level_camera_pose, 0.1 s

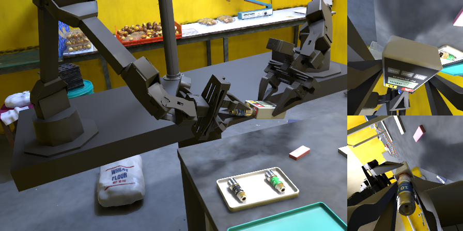R 129 315 621, 87 32 37, -37 92 9, 20. L 198 332 664, -68 67 -30, 39 -1 -92, 54. Camera 1245, -5 45 89, 99 10 0
R532579405587532537463592509020 L549583416432567470539499408054

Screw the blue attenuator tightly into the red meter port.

R532579405587531537455580540035 L550583416432567470540500408044
